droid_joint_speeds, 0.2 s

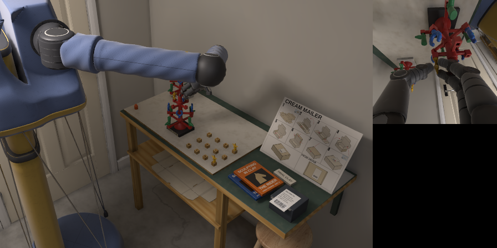R joints 87 45 -106 100 -49 25 -36, 717 -100 221, -20 60 -78, -98 -14 15, 8, tips 0 -15 177, 15 16 178, -15 15 178. Torso joints 894. Base. Camera -224 -1682 1300, 42 71 -57, 86 -51 -1

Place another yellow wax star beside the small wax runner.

[0.00, 0.00, 0.00, 0.00, 0.00, 0.00, 0.00, 0.91, 0.000, 0.000, 0.000, 0.000, -0.010, 0.000, 0.000, -0.006, 0.000, 0.000, 0.000, 0.000, 0.00]
